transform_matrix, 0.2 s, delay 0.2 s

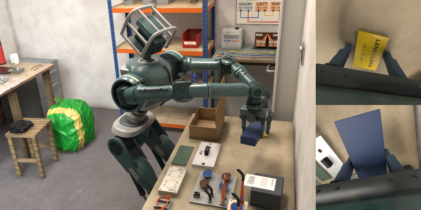R 609 -97 148, 1 1 -100, 100 -1 1, 68. L 577 160 12, 0 0 -100, -79 -61 0, 78. Base. Camera 962 -1481 940, -47 78 -42, 87 49 -6
right matrix: 0.009 1.000 0.005 0.609 1.000 -0.009 0.009 -0.097 0.009 0.005 -1.000 0.148; gripper: 0.068
left matrix: 0.613 -0.790 -0.003 0.577 -0.790 -0.613 -0.004 0.160 0.001 0.005 -1.000 0.012; gripper: 0.078
base: 0.000 0.000 0.000

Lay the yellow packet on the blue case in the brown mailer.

right matrix: 0.010 1.000 0.004 0.609 1.000 -0.010 0.009 -0.097 0.009 0.004 -1.000 0.148; gripper: 0.065
left matrix: 0.613 -0.790 0.000 0.577 -0.790 -0.613 -0.001 0.159 0.001 0.001 -1.000 0.011; gripper: 0.072
